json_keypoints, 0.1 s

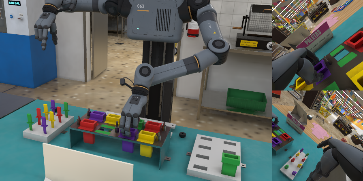R 463 -392 370, 0 0 -100, 100 0 0, 71, tips 17 -13 122, 29 105 124, 6 44 75, -13 40 67. L 639 25 115, 3 0 -100, -99 10 -3, 27, tips 16 -25 123, 26 -69 125, 6 -69 125, -13 -42 56. Base. Camera 1538 260 622, -91 -22 -35, -25 97 4
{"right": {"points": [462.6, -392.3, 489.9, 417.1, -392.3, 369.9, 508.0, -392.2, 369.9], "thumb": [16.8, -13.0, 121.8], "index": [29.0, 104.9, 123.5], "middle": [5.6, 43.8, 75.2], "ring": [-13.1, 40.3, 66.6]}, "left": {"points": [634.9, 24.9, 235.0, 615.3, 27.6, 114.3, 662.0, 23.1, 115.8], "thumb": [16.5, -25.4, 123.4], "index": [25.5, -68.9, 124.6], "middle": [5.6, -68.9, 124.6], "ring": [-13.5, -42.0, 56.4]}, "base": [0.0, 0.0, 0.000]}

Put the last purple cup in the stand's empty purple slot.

{"right": {"points": [462.6, -392.3, 490.0, 417.2, -392.3, 370.0, 508.1, -392.2, 370.0], "thumb": [16.8, -12.7, 121.9], "index": [29.1, 105.0, 123.5], "middle": [5.6, 43.6, 75.7], "ring": [-13.0, 40.3, 66.4]}, "left": {"points": [634.9, 25.1, 234.7, 615.6, 27.8, 114.1, 661.9, 23.3, 115.5], "thumb": [16.5, -24.5, 123.4], "ring": [-13.3, -41.6, 57.2]}}
